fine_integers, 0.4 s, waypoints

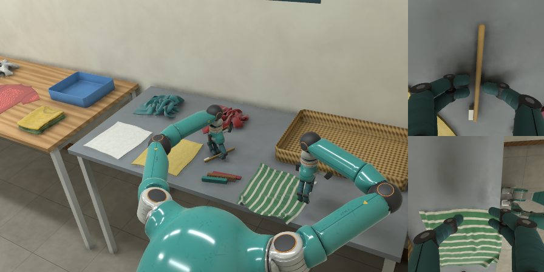R 484 -159 92, 1 0 -100, -100 0 -1, 45, tips 0 -32 146, 12 30 147, -12 30 147. L 657 316 3, 0 1 -100, -48 -88 -1, 19, tips 0 19 130, 12 -18 131, -12 -17 131. Base. Camera -627 -489 1153, 68 47 -56, 50 -86 -10
48382,-15920,9232,-22216,22107,-7,4480,0,-3167,14568,1151,3039,14661,-1152,3009,14695,65730,31636,255,-30387,7727,-55,1948,0,1907,12981,1151,-1767,13103,-1152,-1734,13083,0,0,0

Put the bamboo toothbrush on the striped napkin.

48383,-15918,9231,-22217,22108,-8,4390,0,-3188,14569,1151,3064,14661,-1152,2951,14691,65735,31634,69,-30431,7887,-95,1887,0,1900,12990,1152,-1796,13117,-1151,-1722,13091,6,2,0
